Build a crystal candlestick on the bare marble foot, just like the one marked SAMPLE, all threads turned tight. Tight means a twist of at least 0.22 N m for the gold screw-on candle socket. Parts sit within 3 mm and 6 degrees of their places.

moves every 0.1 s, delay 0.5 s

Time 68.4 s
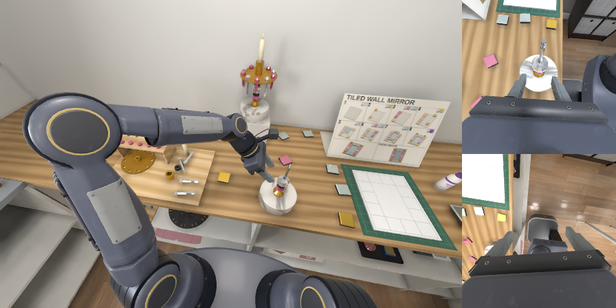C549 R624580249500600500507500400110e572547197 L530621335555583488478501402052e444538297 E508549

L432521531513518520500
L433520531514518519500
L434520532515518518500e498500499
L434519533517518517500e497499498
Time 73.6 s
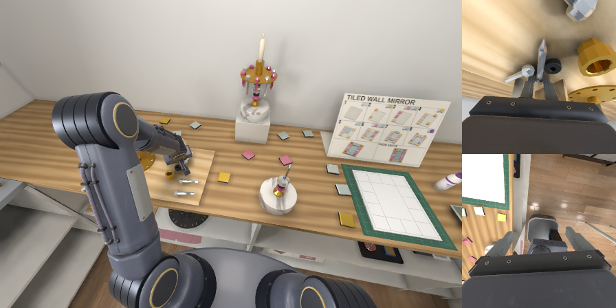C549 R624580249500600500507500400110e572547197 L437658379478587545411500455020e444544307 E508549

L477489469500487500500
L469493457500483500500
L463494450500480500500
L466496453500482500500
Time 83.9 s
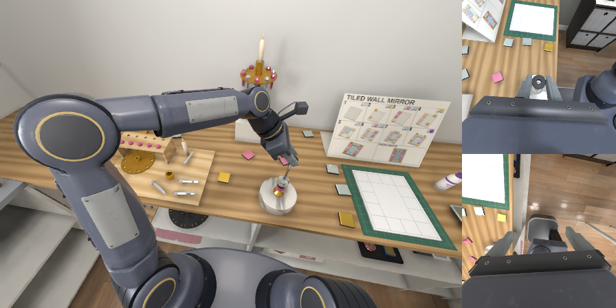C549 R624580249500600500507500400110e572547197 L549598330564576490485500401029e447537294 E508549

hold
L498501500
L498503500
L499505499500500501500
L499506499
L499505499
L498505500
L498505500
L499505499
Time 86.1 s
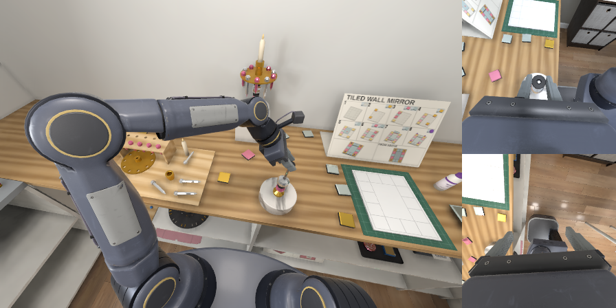C549 R624580249500600500507500400110e572547197 L548608330563577490485500401029e448538298 E508549

hold
hold
L499499499500500500510
hold
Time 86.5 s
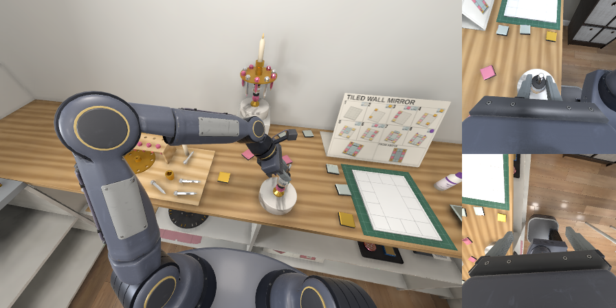C549 R624580249500600500507500400110e572547197 L548621330563577490485500401029e451540301 E508549

hold
hold
hold
hold
hold
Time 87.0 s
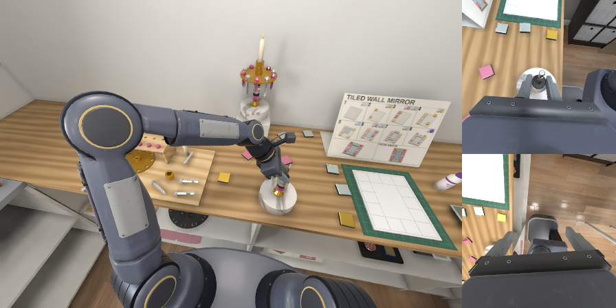C549 R624580249500600500507500400110e572547197 L548622330563577490485500401029e451541302 E508549

hold
L492491501500500500508
L483482502
L474475503
L467476503500499500500
L456488505500497500500
L447503506500496500500
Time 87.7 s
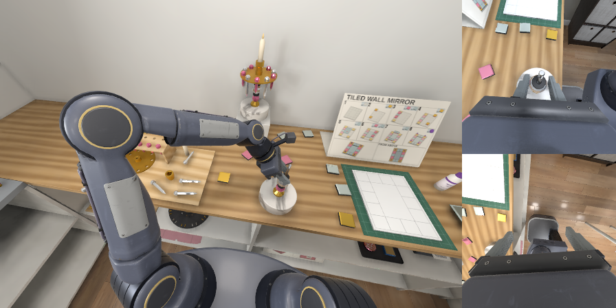C549 R624580249500600500507500400110e572547197 L548622330563577490485499401039e450540301 E508549

L438512506500495500500
L436514506500494500500
L433515507500494500500
L432516507500494500500
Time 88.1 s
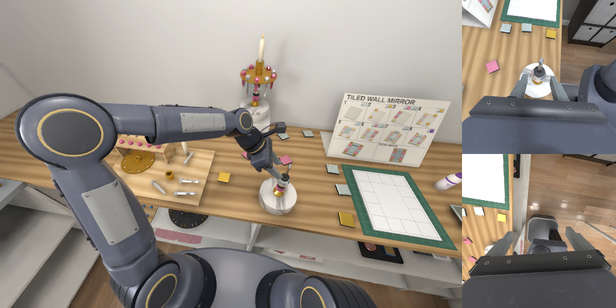C549 R624580249500600500507500400110e572547197 L536612332563577491487500401047e439537293 E508549

L431516508500494500500
L432515508500494501500
L433515507500494501500
L433516507499493500500
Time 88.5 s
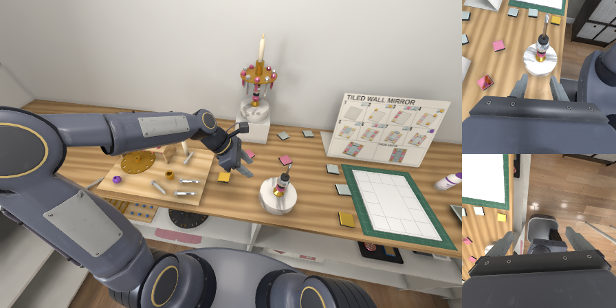C549 R624580249500600500507500400110e572547197 L510617335564577497495500400047e428536281 E508549

L431516508499493500500
L431516508500494501500
L433516508500494501500
L434516508500494501500
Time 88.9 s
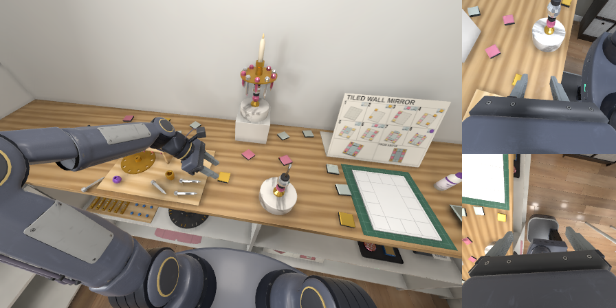C549 R624580249500600500507500400110e572547197 L481623339564577503504500400047e424536274 E508549

L432516508500494500500
L432516508500494500500
L432516508500494501500
L434516507500493501500
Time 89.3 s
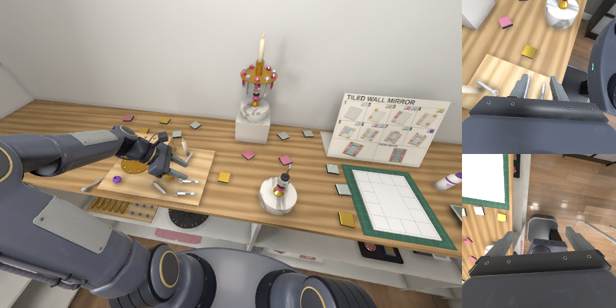C549 R624580249500600500507500400110e573547197 L451630342564577509514500401047e421537276 E508549

L434516507500493500500
L434515507500494500500e476527524
L436515507500494501500e476530522
L442513507500494501500
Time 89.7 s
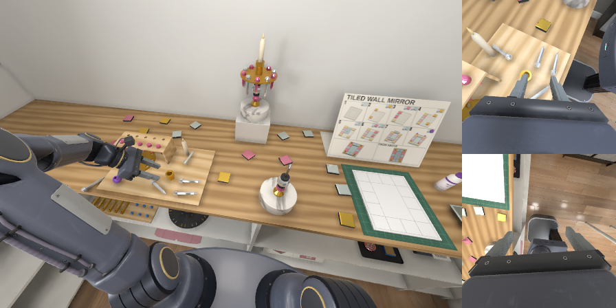C549 R624580249500600500507500400110e573547197 L422637345563576515523500403047e414543286 E508549

L456510505501495500500
L472506503501497500500
L487503502
L496501501
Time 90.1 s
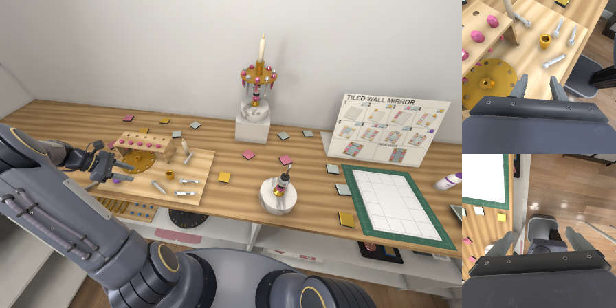C549 R624580249500600500507500400110e573547197 L393644348561577520532500405047e404555296 E508549

hold
hold
hold
hold
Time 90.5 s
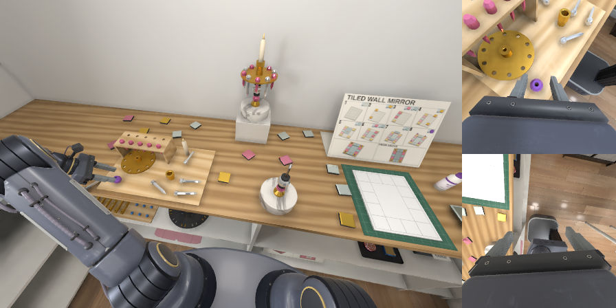C549 R624580249500600500507500400110e573547197 L376648351560576524538500407047e397564299 E508549

L502499499
hold
hold
L501499500
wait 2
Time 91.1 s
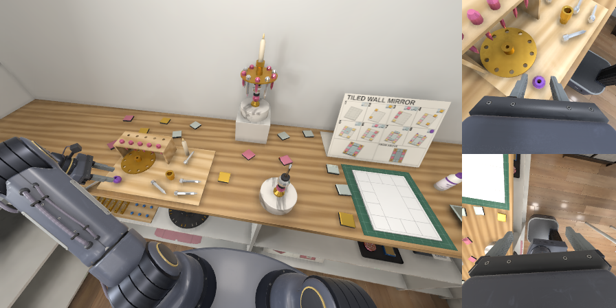C549 R624580249500600500507500400110e573547197 L376648351559577524538500407047e397564299 E508549

L500508499
L500518499
L501521500
L501518500
L500511499
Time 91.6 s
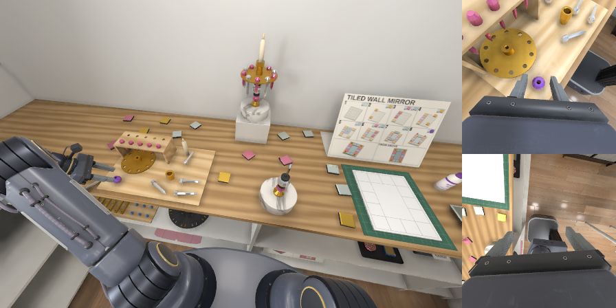C549 R624580249500600500507500400110e573547197 L376648351559577524538500407047e397564299 E508549

hold
hold
hold
L501499500500500500482
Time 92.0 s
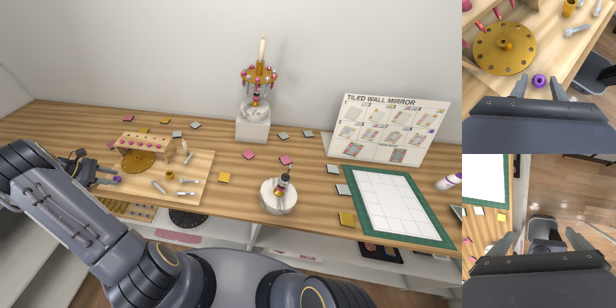C549 R624580249500600500507500400110e573547197 L376656351559577524538500407047e395567300 E508549

hold
hold
hold
hold
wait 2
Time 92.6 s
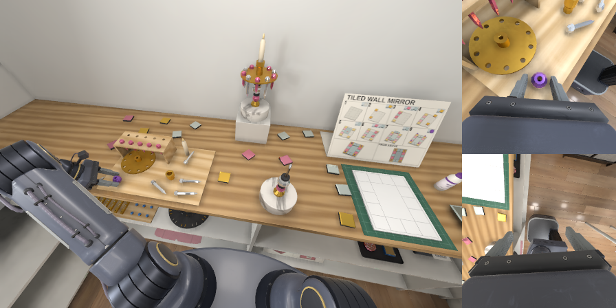C549 R624580249500600500507500400110e573547197 L376657351560577524538500407041e395568301 E508549

L500499499500500500494
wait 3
L501489500
L501477500
L504469499
L510468498500501500500
L526473497500505500500
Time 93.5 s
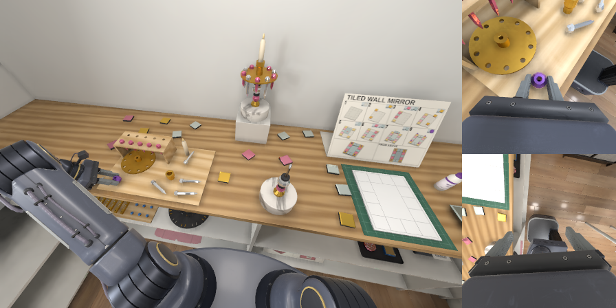C549 R624580249500600500507500400110e573547197 L376657351560577524538500407032e395568301 E508549

L541480495500508500500
L554482494500509500500
L561480493499510500500
L563480492499511500500
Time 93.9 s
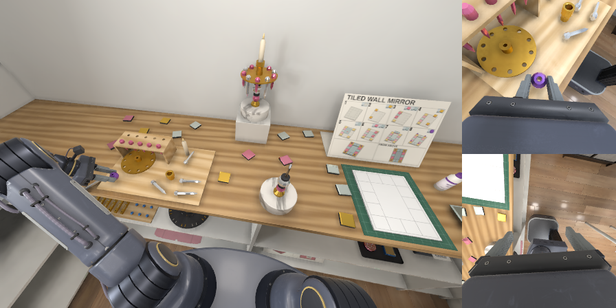C549 R624580249500600500507500400110e573547197 L377647350559577524538500407032e399561297 E508549

L563480492500512499500
L563480492500512499500
L562481492500511500500
L563480492500511500500
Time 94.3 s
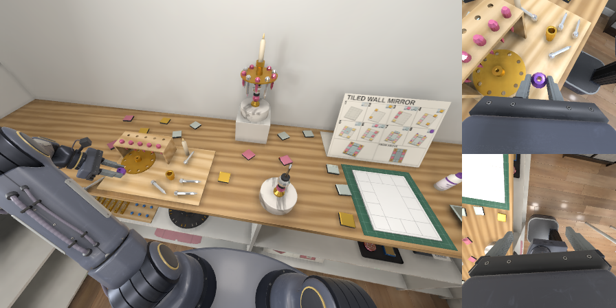C549 R624580249500600500507500400110e573547197 L396638348562577518527500404032e409549291 E508549

L564480492500511500500
L564480492500511499500
L563480492500512499500
L562480493500511499500
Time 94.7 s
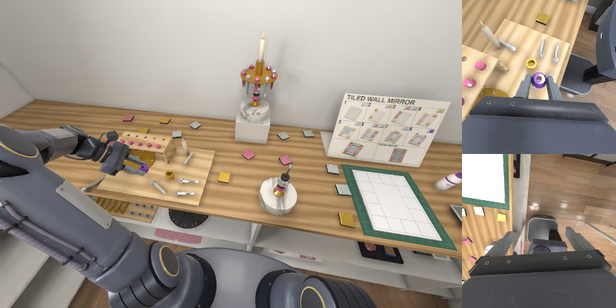C549 R624580249500600500507500400110e573547197 L424630345564577506510500400032e417541282 E508549

L562480493500511500500
L561481493500511500500
L562481493500511499500
L563480492500511499500
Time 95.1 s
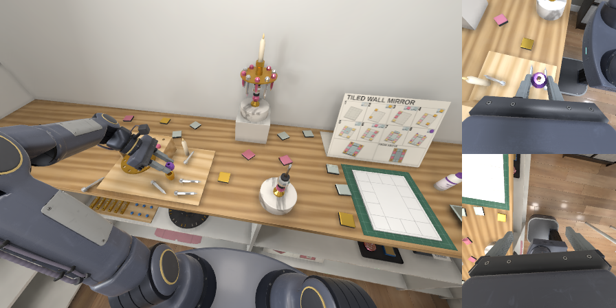C549 R624580249500600500507500400110e572547197 L452621342564577496493500400032e422537277 E508549

L563480492500511499500
L562480493500511499500e518501524
L563480493500511499500
L561481493500511499500
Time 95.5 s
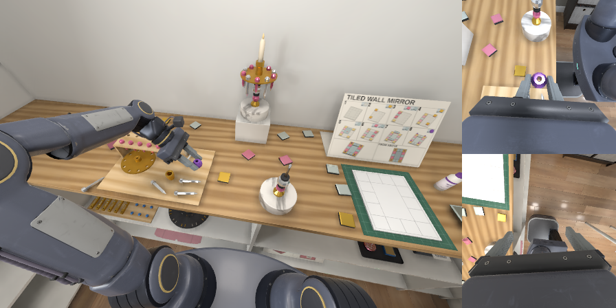C549 R624580249500600500507500400110e572547197 L479613339562577485476500403032e425537279 E508549

L561481493500511499500
L560481493500510500500
L560481492500510500500
L549486493500509499500
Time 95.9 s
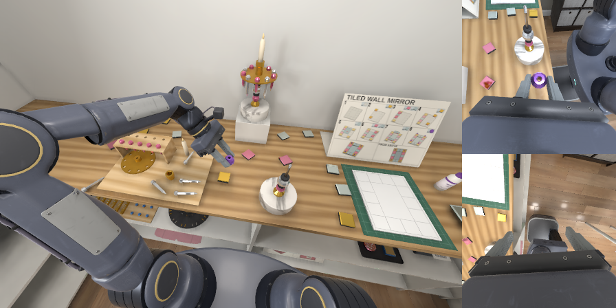C549 R624580249500600500507500400110e572547197 L506605335558577474460500408032e432537289 E508549

L538492495500507499500
L523502497500504499500
L510510498
L502509499
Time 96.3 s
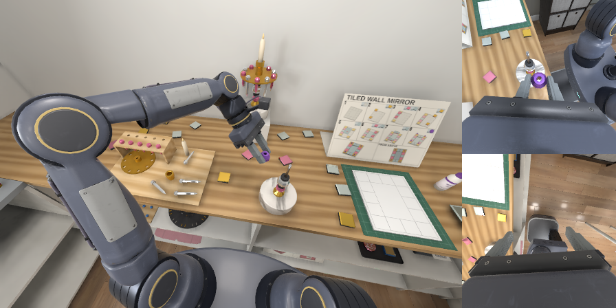C549 R624580249500600500507500400110e572547197 L533597332553577465445499416032e446541302 E508549

hold
hold
hold
hold
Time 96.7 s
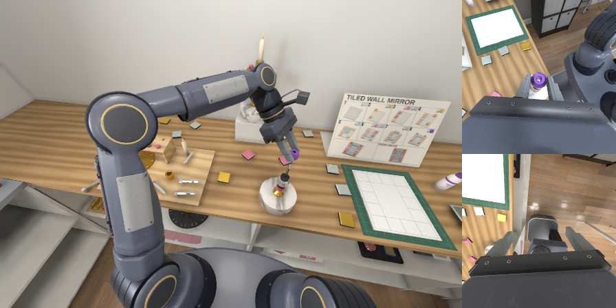C549 R624580249500600500507500400110e572547197 L547595330550577460438499422032e455544307 E508549

hold
L497499499
hold
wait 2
L498501499
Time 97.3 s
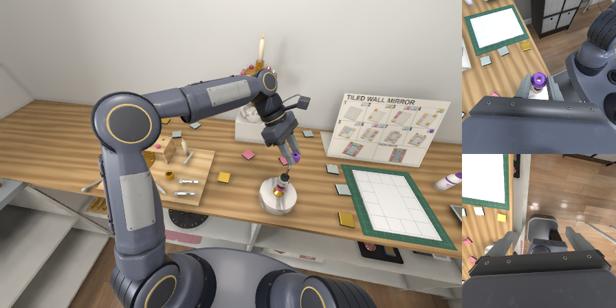C549 R624580249500600500507500400110e572547197 L548597330550576460438500421032e455544308 E508549

L498503499
L499504499
L499505499
L499505500
L499505500
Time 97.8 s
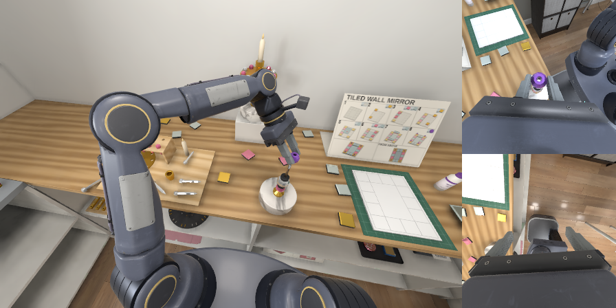C549 R624580249500600500507500400110e572547197 L548597330550576460438500421032e455544308 E508549

L499505499
L498505499
L498505499
L499505499
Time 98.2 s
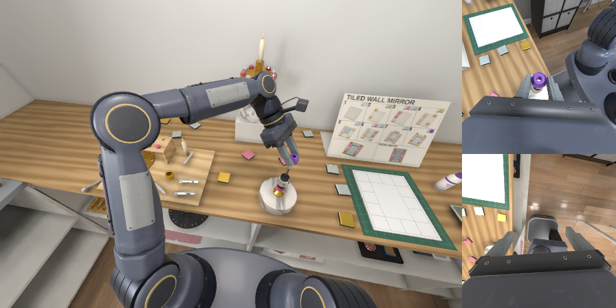C549 R624580249500600500507500400110e572547197 L547599330550576460438500421032e455544308 E508549

L499504499
hold
hold
L499499499
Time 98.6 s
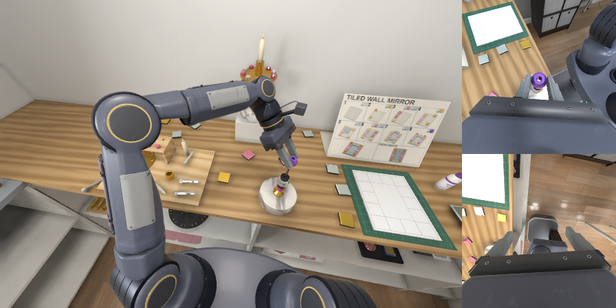C549 R624580249500600500507500400110e572547197 L547602330550576460438500421032e455545308 E508549

hold
L499504499
L499514499
L499523499
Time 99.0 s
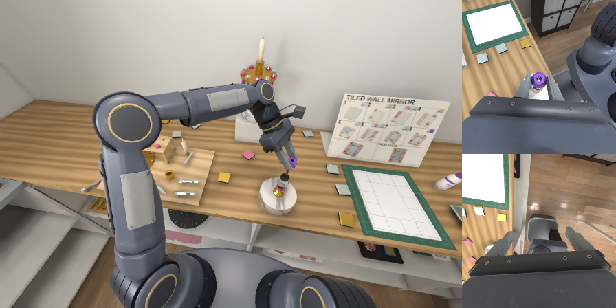C549 R624580249500600500507500400110e572547197 L547603330550576460438500421032e455545309 E508549

L499529500
L499527500
L499518500
L499510499501500500500
hold
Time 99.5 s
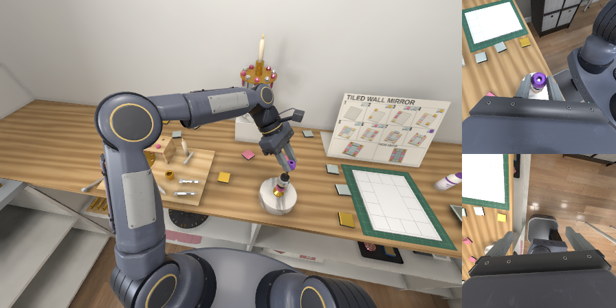C549 R624580249500600500507500400110e572547197 L547609330550576460438500422032e455546310 E508549

hold
L499499499500500500510
hold
hold
